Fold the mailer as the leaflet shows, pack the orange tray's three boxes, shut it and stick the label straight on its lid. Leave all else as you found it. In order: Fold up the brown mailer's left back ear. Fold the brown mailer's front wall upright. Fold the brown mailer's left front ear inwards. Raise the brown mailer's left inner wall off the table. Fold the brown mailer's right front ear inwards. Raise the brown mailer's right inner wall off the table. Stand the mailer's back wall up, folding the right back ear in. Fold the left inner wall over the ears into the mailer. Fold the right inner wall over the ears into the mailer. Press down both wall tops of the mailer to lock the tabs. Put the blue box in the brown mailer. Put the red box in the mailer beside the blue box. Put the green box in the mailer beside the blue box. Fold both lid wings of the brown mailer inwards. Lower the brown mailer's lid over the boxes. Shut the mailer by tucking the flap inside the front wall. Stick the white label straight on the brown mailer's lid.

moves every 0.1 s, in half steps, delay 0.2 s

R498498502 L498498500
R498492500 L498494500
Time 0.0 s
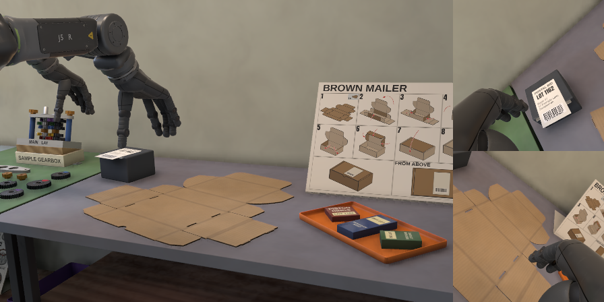C513 R456551511500600500553500585096t515488623i521606624m504606625r487607622l472604602e404505424 L396553611500600500448500415096t515512623i521394624m504394625r487393622l472396602e312521623

R496482499e510504490 L496482499e507504497
R497466497e518500484 L496466499e508502494
R497454497502500498500e522488483 L497450497500500498500e507492489
R497444497e522476486 L497444497e507482485
R496442499e521468490 L496440499e505474485
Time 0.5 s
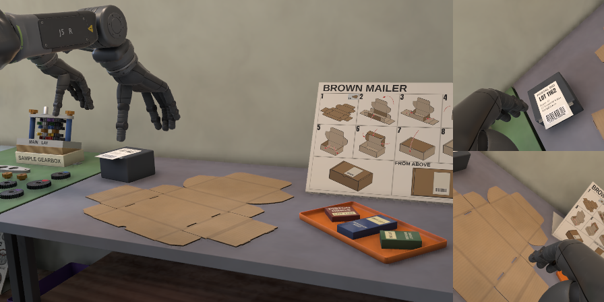C513 R456545511500600501552499585096t515488623i521606624m504606625r487607622l472604602e407504421 L396547611500600500448500415096t515512623i521394624m504394625r487393622l472396602e313521622

R498448502e520464494 L498450502e505472485
R499450504e517462496 L500450502e504470484
R499454504e515462495 L500458502e503472486
R500452502e513462495 L500454502e503470486
R498452502e513460495 L497454503e503468486
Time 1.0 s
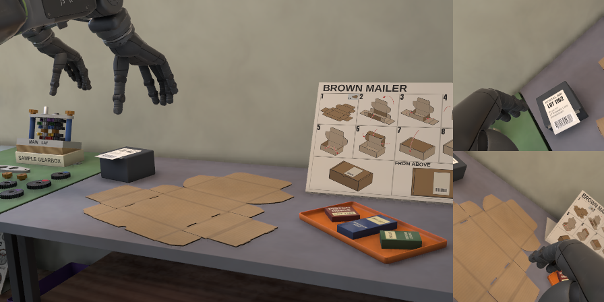C513 R456533511500600501552499585096t515488623i521606624m504606625r487607622l472604602e411498420 L396535611500600500448500415096t515512623i521394624m504394625r487393622l472396602e314515619

R498452502e513460497 L498452502e503468486
R497452503e513458497 L498454502e505468487
R499452504498500500500e513456499 L500454502e507470487
R499450504e512458501 L499454504e509472488
R500456502e511462498 L499458504e509478488
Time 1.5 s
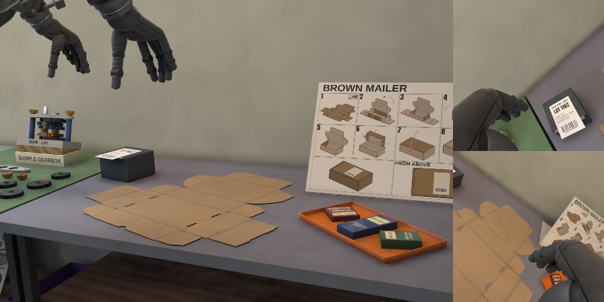C513 R456522511500600501552499585096t515488623i521606624m504606625r487607622l472604602e414488419 L396524611500600500448500415096t515512623i521394624m504394625r487393622l472396602e314508616

R500464502e507462497 L499466504e509484488
R500476502e505470497 L500478502e510494490
Le512508491
hold
L498498502
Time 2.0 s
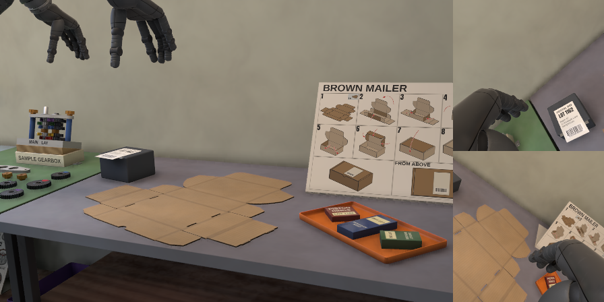C513 R457514511500600500553500585096t515488623i521606624m504606625r487607622l472604602e416478418 L396516611500600500448500415096t515512623i521394624m504394625r487393622l472396602e316503614

L498496502500500500500
hold
hold
R498496502 Lm500502500
Li498500500m500519499r500511501l500502501
Li496500500m500544485r500542494l502524507
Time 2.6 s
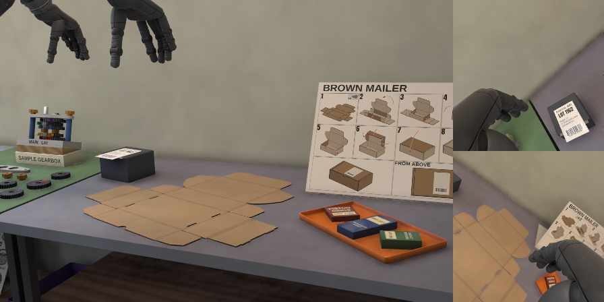C513 R456514511500600500553500585096t515488623i521606624m504606625r487607622l472604602e416477418 L396516611500600500448500415096t515512623i521394624m504394625r487393622l472396602e316505613

Li495500500m501554462r502563467l506554496
Lm502539457r503549448l507560468
Li498500500m502516470l505537455
Lm501504488l501510466
Lm500501494l500500486
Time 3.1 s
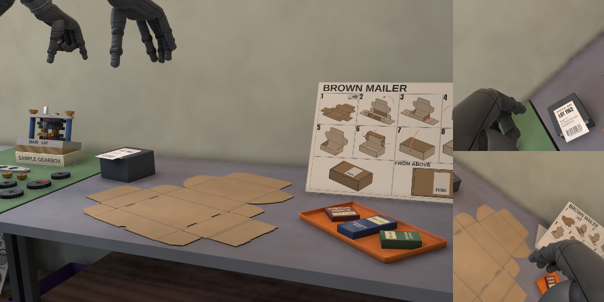C513 R456514511500600500553500585096t515488623i521606624m504606625r487607622l472604602e416477418 L396516611500600500448500415072t515512623i516396624m505455585r490460580l478459585e316505613

Li500501500m500500496r500499495l500499494
R485510519500490500500 L483508504500510500500t500494502i500506502m500500497e475504513
R469528544502476500500 L457526507500524498500t500489501i500511501r500500497e436512531
R454544567504464501500 L438542513501536496500t500489501i500515498e407530538
R450548575504460501500 L433548514501540494500t500490499i500511495
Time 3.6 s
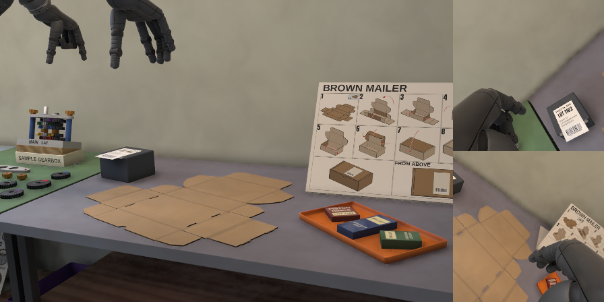C513 R455515513500600500549500587096t515488623i521606624m504606625r487607622l472604602e417478419 L394517611500600501444500417067t515509624i515398625m506456575r490459566l479461560e315505614

R450548575506458499500 L433548514501542494500t500491495i500510488
R453550573506458499500 L434548512501542496500t500489489i501511485
R452548569506458501500 L436544510501540496500t501488484i500504493
R451548571504460501500 L434546510501540496500t499495491i500503495e402554500
R453548571504460501500 L434546512501542496500t500496493i500502497e403552492
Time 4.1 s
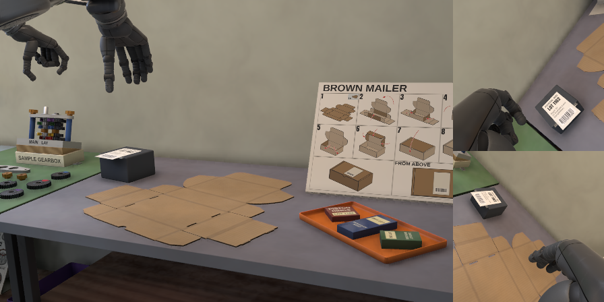C513 R444527531499600504517496598096t515488623i521606624m504606625r487607622l472604602e430486427 L379529614504600501420504440036t516490617i516421611m506456575r490460566l479461560e291515621

R453548573506460499500 L433548514501542496500t499498500i500502499m500500499e400544488
R451548573506460499500 L435546514501540494500t500491498i501508498m500500497r500500498l500499498
R451548571506460499500 L434546512501540494500t500500499i500502499m500501500r499500500l500499500
R451548571504458501500 L434546512501542496500t501494497i501506497m500500499r500500499l500500499
R453548571504460501500 L434546512501542496500t500503499i499496500m500500502r500500501l500500501
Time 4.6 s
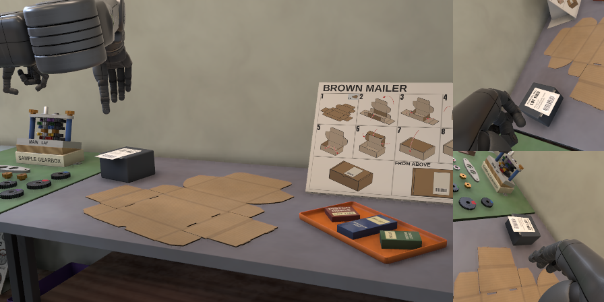C513 R432540548497600508482492598096t515488623i521606624m504606625r487607622l472604602e444501442 L363541617509600500405508471023t515480608i516427608m506456573r490460565l478461559e267526619

R451550573506460499500 L434546512501540496500
R453548571506460499500 L436546512501540494500t500504500i499495501m500500501
R451548571506458499500 L434546512503542495500
R453546571504460501500 L436546512503540497500
R461536555504470501500e496540573 L449536509501532496500
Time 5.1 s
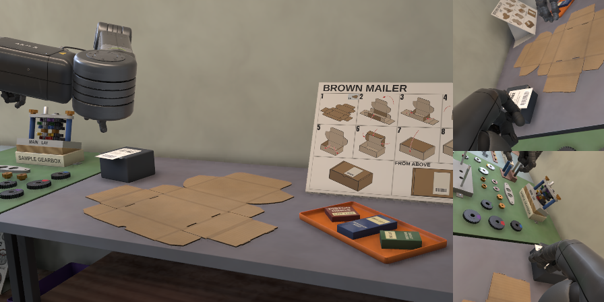C513 R420552566493599510450488586096t515488623i521606624m504606625r487607622l472604602e450521465 L348552619512599498401512506028t516483607i516423607m506457574r490460566l478461560e246529612

R479518528502484500500 L474518504
hold
hold
hold
hold
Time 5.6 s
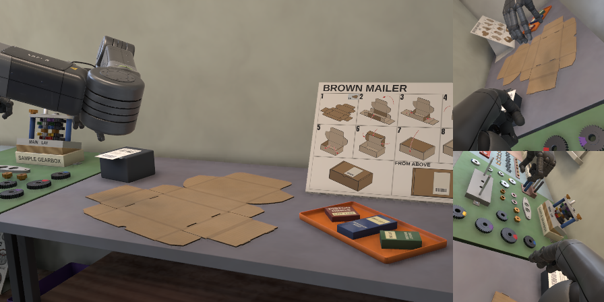C513 R414558575491599510436486575096t515488623i521606624m504606625r487607622l472604602e450529480 L340558621514599496404515523028t516483607i516423607m506457574r490460566l478461560e238530608

hold
L498498500
R500496498
hold
L498498498
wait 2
B500499500
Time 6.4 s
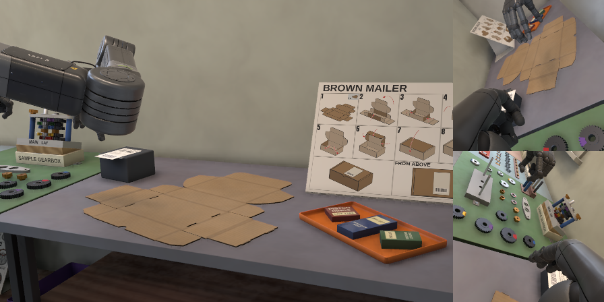C513 R414558575491599510436486575096t515488623i521606624m504606625r487607622l472604602e450529479 L340558621514599496404514523028t516483607i516423607m506457574r490460566l478461560e238530608

B501494497
B503484493
B506472488
L509496496502500502500 B508461485
B509452481
L505498497 B510444478
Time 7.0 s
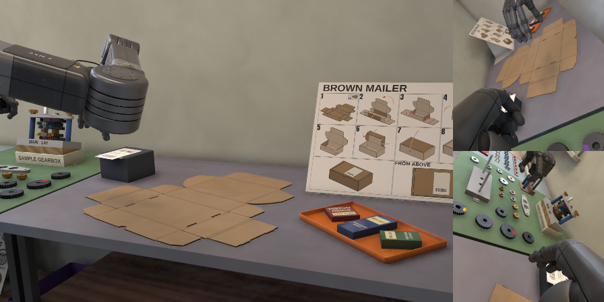C513 R423558570492599510437487577096t515488623i521606624m504606625r487607622l472604602e459529471 L349558618514599496404515525028t516483607i516423607m506457574r490460566l478461560e252530607

B510440475
B511438474
B511438474
B511440476
B510443477
